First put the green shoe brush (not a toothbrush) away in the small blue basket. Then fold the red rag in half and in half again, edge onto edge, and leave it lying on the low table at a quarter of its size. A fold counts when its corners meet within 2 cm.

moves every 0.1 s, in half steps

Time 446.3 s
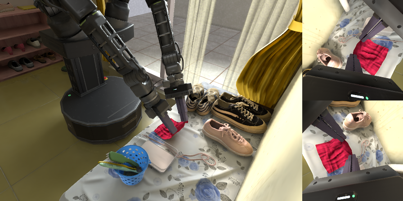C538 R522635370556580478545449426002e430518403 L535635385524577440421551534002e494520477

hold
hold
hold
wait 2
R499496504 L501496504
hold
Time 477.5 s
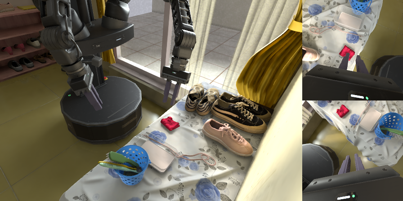C538 R449613381526596504516500401018e424479428 L517623402482593468414501551031e519527500

L469438525508480497534
L482462517504488499500
L493486505
hold
L500500502500500500500
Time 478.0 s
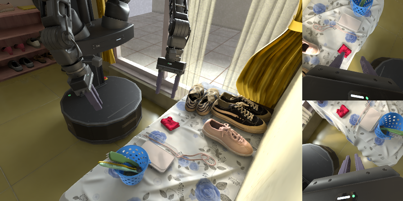C538 R449613381526596504516500401018e424479428 L514616405485594469410500544060e517516502

hold
hold
L498498500
hold
hold
L500498502
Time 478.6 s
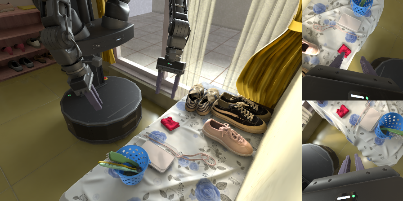C538 R449613381526596504516500401018e424479428 L514617405485594469410500544060e517516502

hold
hold
hold
hold
hold
